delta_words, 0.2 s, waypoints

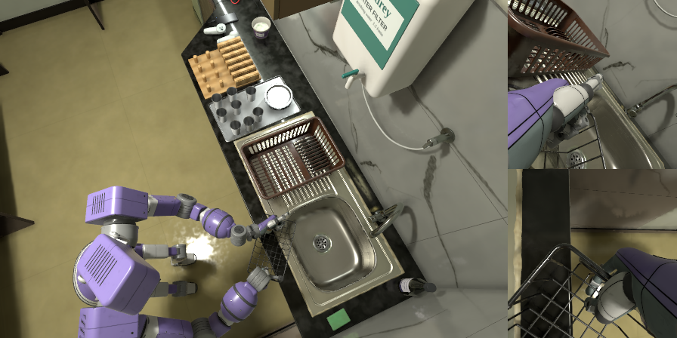R 22 1428 60, 17 75 64, -15 66 -74, 0, tips 16 44 121, 21 63 124, 1 55 126, -13 64 121. L 120 1349 220, 90 24 -36, -32 -18 -93, 0, tips 65 -95 80, 22 -40 60, 5 -39 60, -12 -37 51. Base. Camera 2293, -2 94 35, 100 2 0

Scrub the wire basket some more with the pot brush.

R down 1 tipaway 0t501519491i499487496m503486493r501495498 L left 1 down 8 tipaway 0t499499500i500497497m500496496r499498497 B500500500
